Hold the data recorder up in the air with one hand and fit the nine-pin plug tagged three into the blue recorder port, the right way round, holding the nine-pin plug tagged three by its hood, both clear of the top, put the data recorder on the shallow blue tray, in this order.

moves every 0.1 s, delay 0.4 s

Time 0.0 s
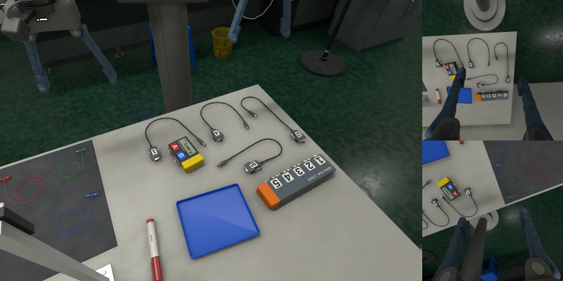C551 R430583356500600500403500476124e359517401 L531574394500600500597500524124e599521442

hold
R505504499499503500500 L500505495500495501500
R512510498497507501500 L500513487501488502490
R521518497494513502500 L500523478502479503500
R528523496492518503500 L501529472502473504480
R533527496491521504500 L501533468502469505500
R535529496490522504500 L501534467501467505490
R536530496490522503500 L500535466501466505500
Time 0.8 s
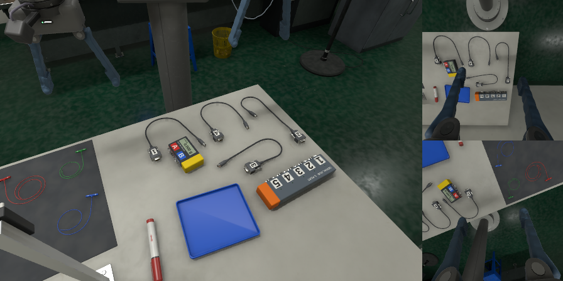C551 R432585356499600498402499481124e360517400 L531576392498600501595501532119e598522442

R536529495489523503500 L500535466501466505490
R536529495489523503500 L500535466501467505500
R536529495490523503500 L500535465501467505490
R535529496490522503500 L501535465501467505500
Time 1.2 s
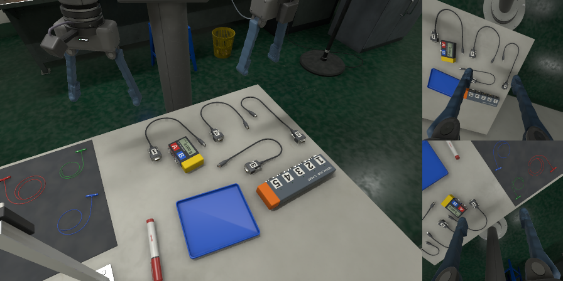C551 R443594355493599489400493505124e370517396 L532587381493600502577504563094e597528437

R535529496490522503496 L500535465501466505490
R535529496489522504500 L501535465501466505500
R536529496489522504500 L500535465501466505490
R535529496489522503500 L500534465501467505500
